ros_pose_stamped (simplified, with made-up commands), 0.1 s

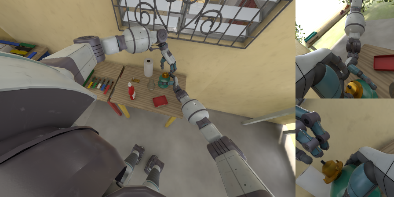R 723 210 84, 1 96 -26, 100 -2 -1, 98, tips 21 -7 153, 30 113 155, 6 111 155. L 719 208 207, 0 0 -100, 11 99 0, 56, tips 21 -19 153, 34 -96 155, 9 -96 154. Base. Camera 130 33 835, 39 24 -89, 52 -85 0
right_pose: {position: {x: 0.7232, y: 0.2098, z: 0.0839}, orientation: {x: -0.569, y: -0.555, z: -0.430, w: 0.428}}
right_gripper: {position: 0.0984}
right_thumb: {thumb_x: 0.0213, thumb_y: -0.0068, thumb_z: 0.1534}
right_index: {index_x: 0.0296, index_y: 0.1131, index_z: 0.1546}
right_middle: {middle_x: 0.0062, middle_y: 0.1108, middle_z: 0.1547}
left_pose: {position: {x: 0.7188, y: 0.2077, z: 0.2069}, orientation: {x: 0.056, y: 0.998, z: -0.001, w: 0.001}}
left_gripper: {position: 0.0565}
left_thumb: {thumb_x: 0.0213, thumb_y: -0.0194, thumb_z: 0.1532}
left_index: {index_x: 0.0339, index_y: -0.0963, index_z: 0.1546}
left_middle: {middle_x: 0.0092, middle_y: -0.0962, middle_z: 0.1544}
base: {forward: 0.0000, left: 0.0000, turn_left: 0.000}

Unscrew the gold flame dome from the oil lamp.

right_pose: {position: {x: 0.7232, y: 0.2091, z: 0.0840}, orientation: {x: -0.569, y: -0.555, z: -0.430, w: 0.428}}
right_gripper: {position: 0.0834}
right_thumb: {thumb_x: 0.0219, thumb_y: 0.0279, thumb_z: 0.1566}
right_index: {index_x: 0.0293, index_y: 0.0823, index_z: 0.1527}
right_middle: {middle_x: 0.0060, middle_y: 0.0936, middle_z: 0.1525}
left_pose: {position: {x: 0.7188, y: 0.2078, z: 0.1999}, orientation: {x: 0.055, y: 0.998, z: -0.001, w: 0.001}}
left_gripper: {position: 0.0551}
left_thumb: {thumb_x: 0.0213, thumb_y: -0.0204, thumb_z: 0.1532}
left_index: {index_x: 0.0339, index_y: -0.0953, index_z: 0.1546}
left_middle: {middle_x: 0.0092, middle_y: -0.0952, middle_z: 0.1543}
base: {forward: -0.0001, left: 0.0000, turn_left: 0.000}
